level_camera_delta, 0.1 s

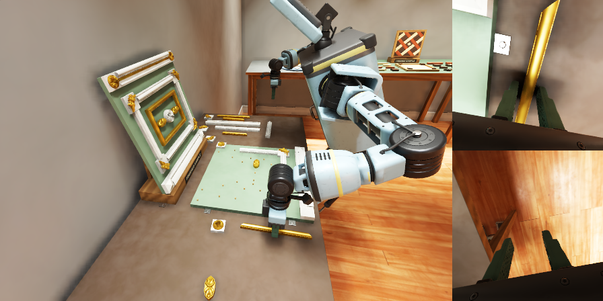R 305 525 1489, -1 100 0, 18 0 98, 44. L 132 608 458, 0 100 0, -23 0 -97, 28. Base. Camera 623, -3 54 84, 100 5 0

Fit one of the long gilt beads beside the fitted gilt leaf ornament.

L500500500500500500480 B500500500
